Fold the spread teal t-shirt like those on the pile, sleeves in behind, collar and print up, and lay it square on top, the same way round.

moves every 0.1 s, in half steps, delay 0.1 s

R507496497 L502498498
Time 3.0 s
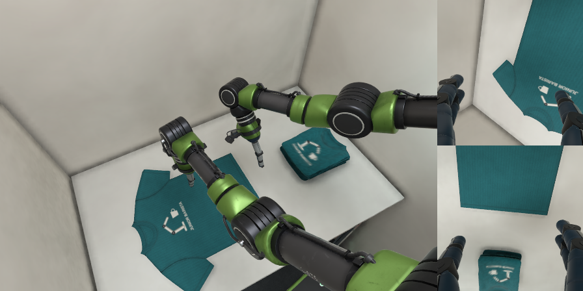C555 R518715395500600500440500580126t500425646i512574647m488574647e577632363 L459717380471588538553548430126t500575645i512426647m488426647e519654302

B501503499
B503509497
B507519494
B510529490
B514539487
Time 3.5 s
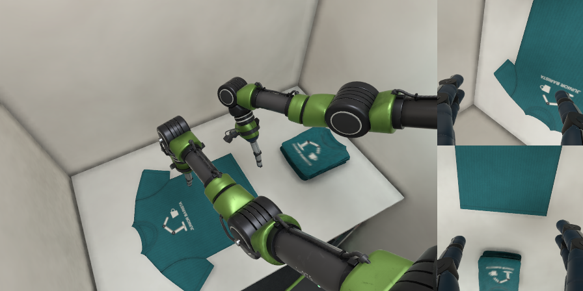C555 R513714394500600500441500581126t500425646i512574647m488574647e571631362 L454717381472588539551548429126t500575645i512426647m488426647e513654302

B517546485
B519553483
B521558480
B522562479
B523564479
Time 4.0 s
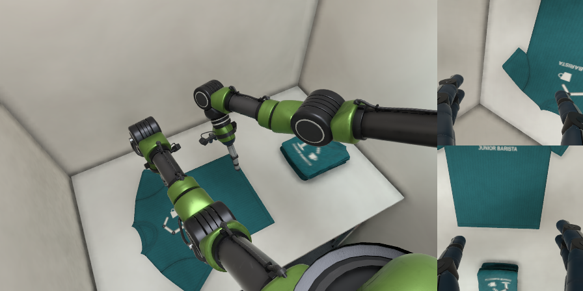C555 R494715392500600500446500584126t500425646i512574647m488574647e549631356 L434717382474588540547548426126t500575645i512426647m488426647e487654300

B523564479
B524563478
B523561479
B521557481
B518551483
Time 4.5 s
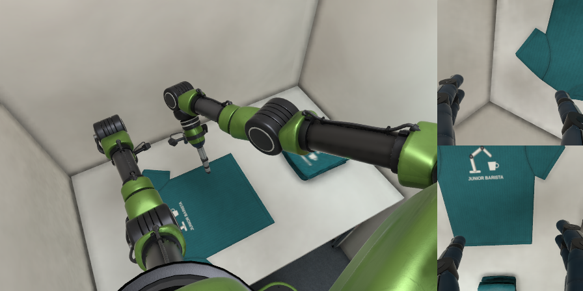C555 R470715391501600500452500588126t500425646i512574647m488574647e524631351 L410717386478588542542548423126t500575645i512426647m488426647e457654300

B515544485
B512536488
B510527491
B506517494
B503508497
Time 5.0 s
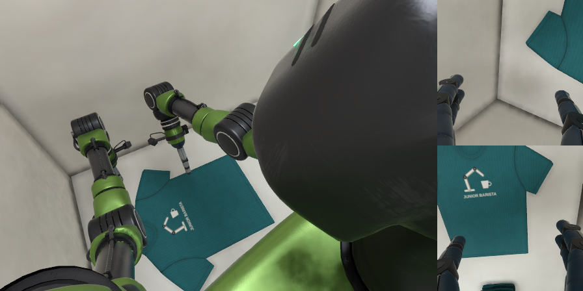C555 R458715391501600500456500590126t500425646i512574647m488574647e510631349 L397717389479588543539548421126t500575645i512426647m488426647e442655301

hold
hold
hold
R504496493
hold
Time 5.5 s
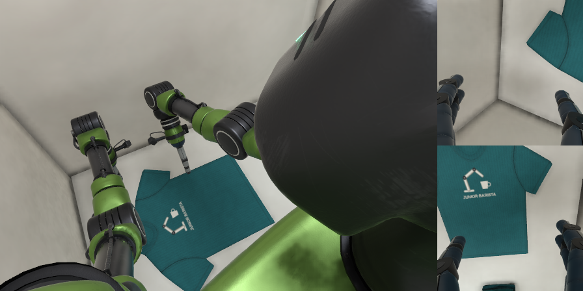C555 R459715391500600500456500590126t500425646i512574647m488574647e510631349 L398717389479588543539548421126t500575645i512426647m488426647e441654301

hold
hold
hold
hold
R511498504504506499500t500504500i500496500m500496500 L498496498502492502500t500496500i500504500m500504500
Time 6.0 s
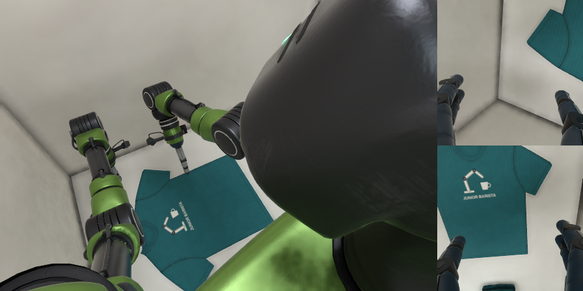C555 R458715391500600500456500590126t500425646i512574647m488574647e509631349 L398717389479588543539548421126t500575645i512426647m488426647e441654301

R515502515511514498500t500512500i500488500m500488500 L493494496503484505500t500488500i500512500m500512500
R519504525515520497500 L487494495505476507500t500488500i500512500m500512500
R523506527517524495500t500511499i500490499m500490499 L485494495507472508500t500489500i500511500m500511500
R524506530517526495500t500511499i500490499m500490499 L485494493507470508500t500489500i500511500m500511500
R526506530517528495500t500511500i500489500m500489500 L485492493509468506500t500489500i500511500m500511500
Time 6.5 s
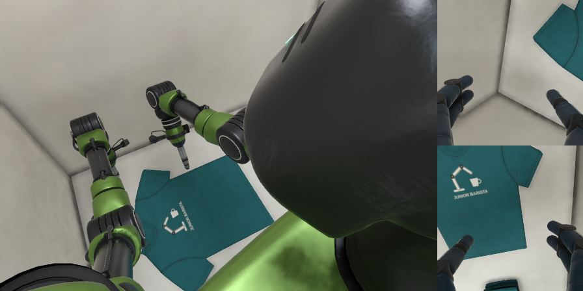C555 R461716397504599509469492595096t500443645i512556646m488556646e512635348 L395716388468585542549552430096t500557646i512444647m488444647e442656299

R528506532517530495500t500512500i500488500m500488500 L483492492509468506500t500489500i500511500m500511500
R530504533517532495500t500513500i500487500m500487500 L482490490509466506500t500489500i500511500m500511500
R530504533517534495500t500512500i500488500m500488500 L482490488509464506500t500489500i500511500m500511500
R532504531519534496500t500512500i500488500m500488500 L483490486509462506500t500489500i500511500m500511500
R532502533519536496500t500512500i500488500m500488500 L484490486509462506500t500489500i500512500m500512500
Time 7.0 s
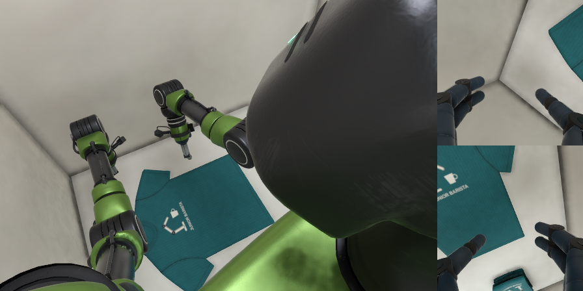C555 R466717404510598518488483598064t500459645i512540647m488540647e516640348 L391715387457582538561557445067t500542646i512459647m488459647e443658297

R536502532519538496500t500505500i500496500m500496500 L485490485509460506500t500499500i500501500m500501500
R536502532519540496500t500516497i500488498m500488498 L487490483509460504500t500490498i500508499m500508499
R539502529519540496500t500503500i500498500m500498500 L487490483511458504500t500496500i500504500m500504500
R539502527517542495500t500514497i500488498m500488498 L488490481512458502500t500495500i500505500m500505500
R539500527517542497500t500495501i500501501m500501501 L490490479512456502500t500490498i500508499m500508499
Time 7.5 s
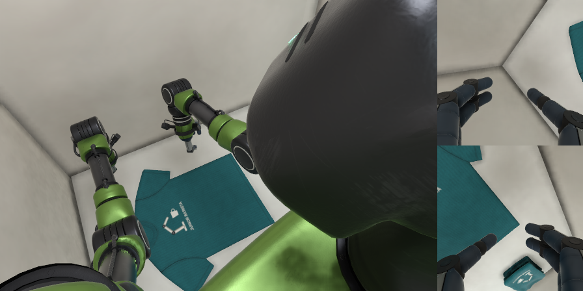C555 R474718411520594527516469594035t500475644i512527645m488527645e521645347 L387713383444578529572563470048t500533646i512468647m488468647e444660295

R542500525517544497500t500495501 L490490478512456502500t500478494i500517496m500517496
R542498523518544500500 L493492476512456501500t500501500i500500501m500500501
R543496521518546500500 L495492474514454501500i500495501m500495501
R543496517516546501500 L498490473515454499500
R544496515516548501500 L500490473515454499500
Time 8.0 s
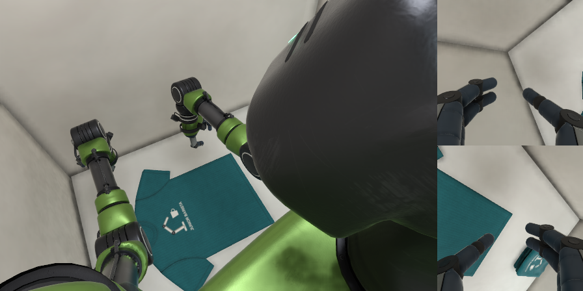C555 R481718415529591530540460582045t500468645i512530647m488530647e526650345 L385712379437576518577564496043t500530645i512471647m488471647e445662292

R542496513514548501500 L501492474515454497500
R543498511514548503500 L503494474513452497500
R543496511514548503500 L506494473515452495500
R541496507513550505500 L508494473515452495500
R540496504513550505500 L510496471516452493500
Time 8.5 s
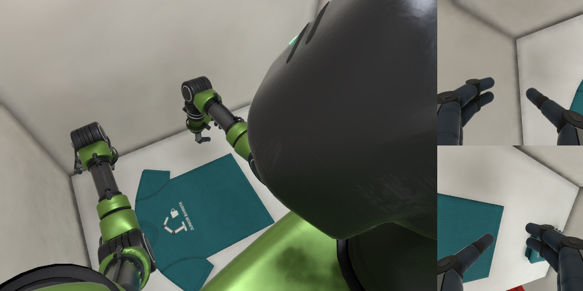C555 R489718418537589528565454561045t500468645i512530647m488530647e531655343 L386711374436576505575561527045t500532645i512469647m488469647e447665289

R540494502513550507500 L512496474516454493500
R541494500512550509500 L514496474516454493500
R539494498510550508500 L518496475516454491500
R535494497510550510500 L520498476517454489500
R534494495508548510500 L521498478517454489500
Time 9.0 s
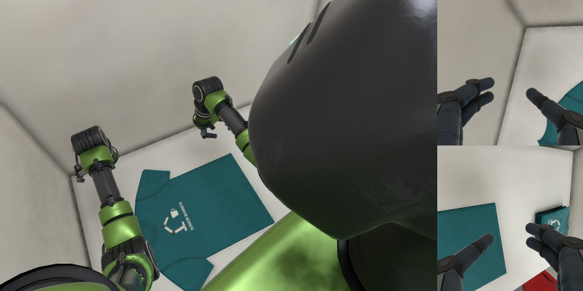C555 R497717418541589520585455528045t500468645i512530647m488530647e537660339 L389711368442581492563551558045t500532645i512469647m488469647e448667285

R532494494508548512500 L523498480517454487500
R530494492508548512500 L525498481517456487500
R528492492507548514500 L526498483517456487500
R528492492507548514500 L526498483517456487500
R527492489507546514500 L528498485515458485500
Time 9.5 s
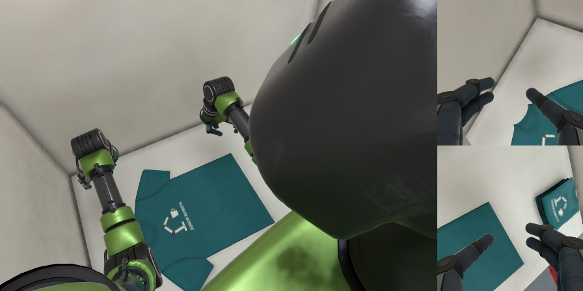C555 R502716417538592512592461500045t500468645i512530647m488530647e542664336 L393711365451586486548540578045t500532645i512469647m488469647e450669282

R523492489507544516500 L529498488515458485500
R521490488505544515500 L529498490516460483500
R519490490505544517500 L530496492518460483500
R519488490505542517500 L530496492518462483500
R517488489505540517500 L532496493518464483500
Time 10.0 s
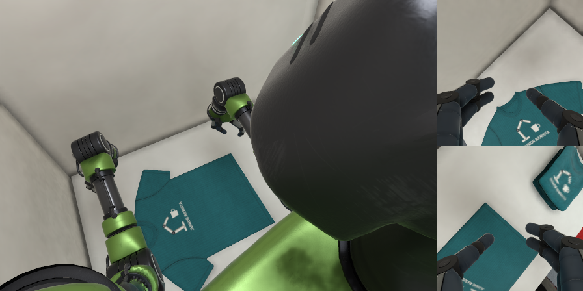C555 R506714415531595505591472470045t500468645i512530647m488530647e547668332 L399711363466593484527526593045t500532645i512469647m488469647e451670279

R517488489505538517500 L532496494516464483500
R514488491504538519500 L531494496516466483500
R512488490502536519500 L529494498516466483500
R510486490502536519500 L529494500516468483500
R508486490502534519500 L528492502516470483500
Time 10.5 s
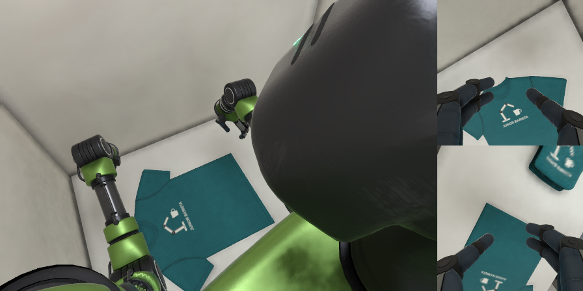C555 R508712413519598501583484447045t500468645i512530647m488530647e551670327 L405710363480597488507513599045t500532645i512469647m488469647e453672276

R508484491503532517500 L528492502514472483500
R506484491503530517500 L526490503514472483500
R506484491503528517500 L526492503514474484500
R506484491502526519500 L524492503514474484500
R506484493503526517500 L524490503513476486500
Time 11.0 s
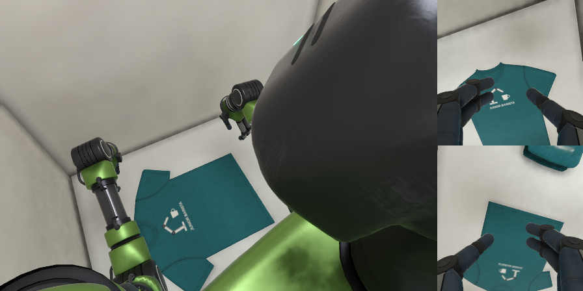C555 R509709412506600500571496429045t500468645i512530647m488530647e554673323 L411708364494600496487503599045t500532645i512469647m488469647e454673274

R506484493501522516500 L522490505511480486500
R503488495502516511500 L516492503508486490500
hold
hold
hold
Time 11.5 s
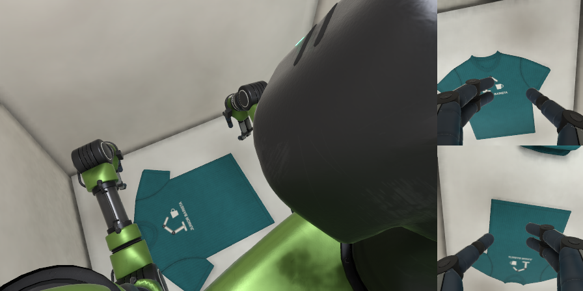C555 R510708411500600500564500423045t500468645i512530647m488530647e555674321 L413707365500600500480500598045t500532645i512469647m488469647e454673273

hold
hold
L501498496
R503498497 L503498495
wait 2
L501498496
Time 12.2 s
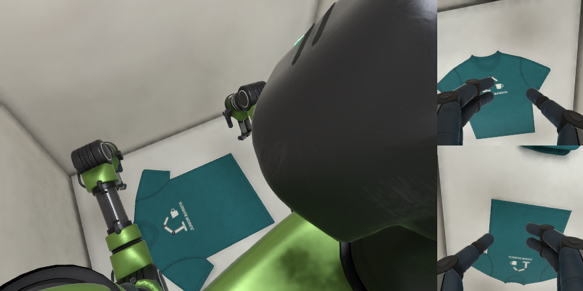C555 R510707411500600500564500423045t500468645i512530647m488530647e555674321 L413707365500600500480500598045t500532645i512469647m488469647e455673272

R500498498
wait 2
R500500498 L500500498
R500508498e499510504 L500508498e499508504
R500520498e499522504 L502522498e499522504
R500536498e499538504 L502536498e499538504
R500550498e500548502 L502550498e499548504
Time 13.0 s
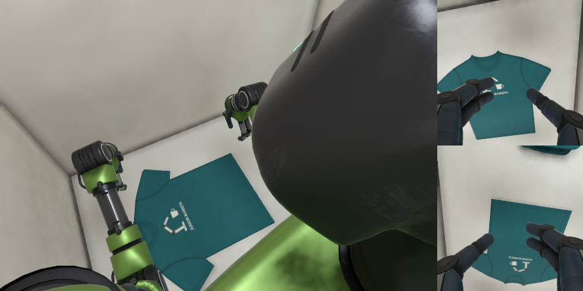C555 R510710411500600500564500423045t500468645i512530647m488530647e555676321 L413710365500600500480500598045t500532645i512469647m488469647e455676272

R500564498e500554500 L500562498e500554502
R502566498e500556500 L500566498e500556502
R502562498e500556502 L500562498e500556502
R502558498e500556502 L500558498e499556504
R501556496e500556502 L500556498e499556504
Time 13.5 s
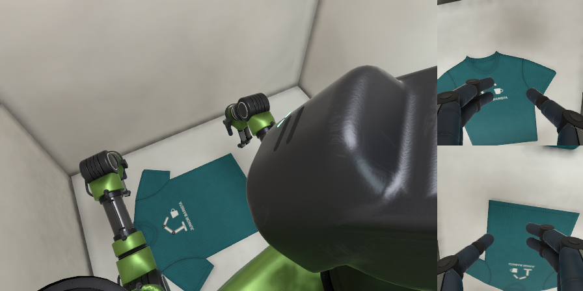C555 R510721411500600500564500423045t500468645i512530647m488530647e556687321 L413722365500600500480500598045t500532645i512469647m488469647e455687272

R501558496e500556502 L500556498e499556504
R500554498e499556504 L500554498e499556504
R500554498e499556504 L500554498e499556504
R500554498e499556504 L500556498e499556504
R500556498e499556504 L502556498e499556504
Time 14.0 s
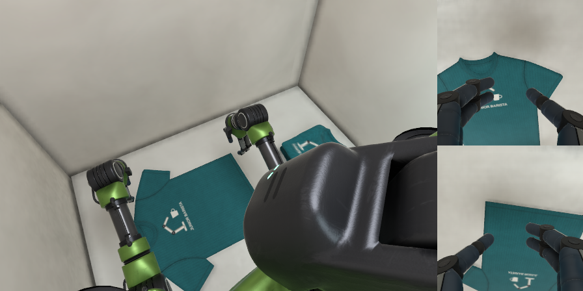C555 R510734411500600500564500423045t500468645i512530647m488530647e556699321 L413734365500600500480500598045t500532645i512469647m488469647e455698272

R500556498e499556504 L502556498e499556504
R500554498e499556504 L502554498e499556504
R502554498e499556504 L500554498e499556504
R502554498e499556504 L500554498e499556504
R502556498e499556504 L500554498e499556504
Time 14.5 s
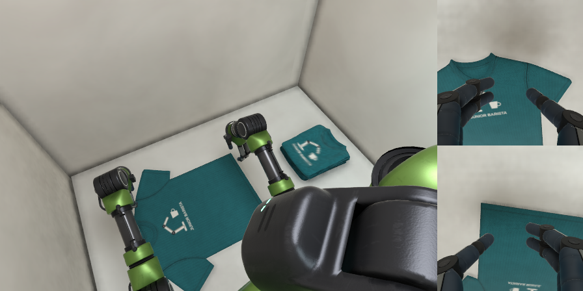C555 R510744411500600500564500423045t500468645i512530647m488530647e555710321 L413744365500600500480500598045t500532645i512469647m488469647e455710272

R500554498e499556504 L500554498e499556504
R500550498e499556504 L500548498e497556503
R500538498e497550505 L500538498e497552505
R500524498e497536505 L500524498e497536505
hold
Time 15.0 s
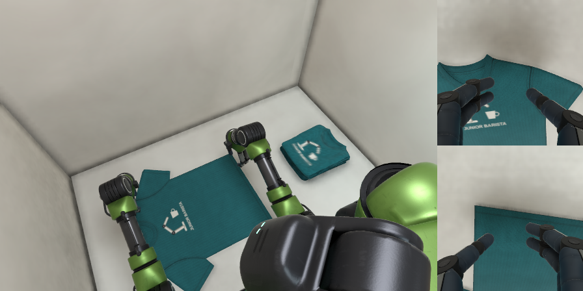C555 R510754411500600500564500423045t500468645i512530647m488530647e555720321 L413754365500600500480500598045t500532645i512469647m488469647e455720272

hold
hold
L502502498
R500510498 L500512498
R500522500 L500522498
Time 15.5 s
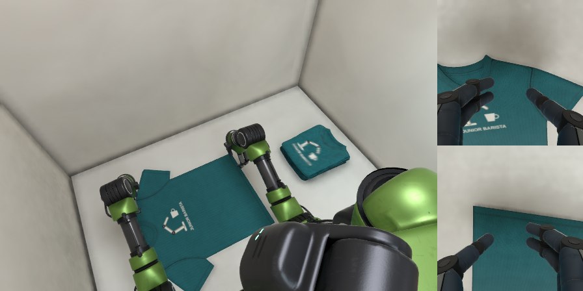C555 R510755411500600500564500423045t500468645i512530647m488530647e555721321 L413755365500600500480500598045t500532645i512469647m488469647e455721272

R498536500 L498534498
R498544502 L499544496
R498548500 L499548496
R498548502 L499550496
R498546500 L498546498
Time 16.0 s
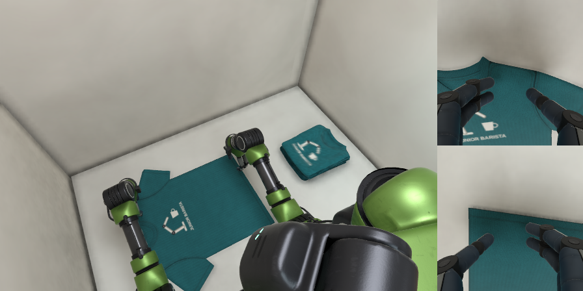C555 R509764412500600500564500423045t500468645i512530647m488530647e556722320 L413764364500600500480500598046t500532645i512469647m488469647e455722271

R498542500 L498542498
R498536500500502500500 L498536498
R498530500 L500530498
R500524500 L500524498
R500518500 L500518498
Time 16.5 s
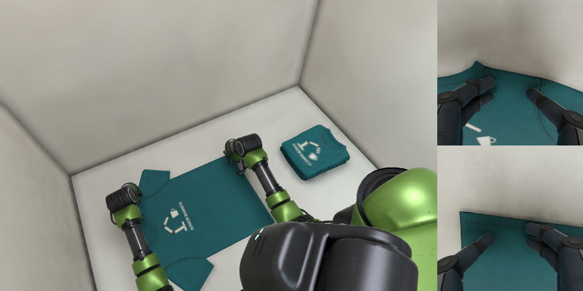C555 R509771412500600500564500423045t500468645i512530647m488530647e556722320 L413771364500600500480500598046t500532645i512469647m488469647e456722270

R500514500 L500514498
R500510498 L500510498
R500506498 L500508498
R500504498
hold
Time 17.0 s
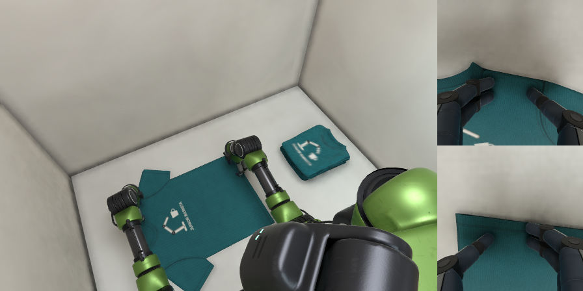C555 R509772412500600500564500423045t500468645i512530647m488530647e556722320 L412773364500600500480500598045t500532645i512469646m488469646e456722270

Ri500501500m500501500
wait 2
R500506498 L500506498t500500501
hold
R500508498 L500508498m500499501
hold
Ri500501501 Lt500501500i500499501
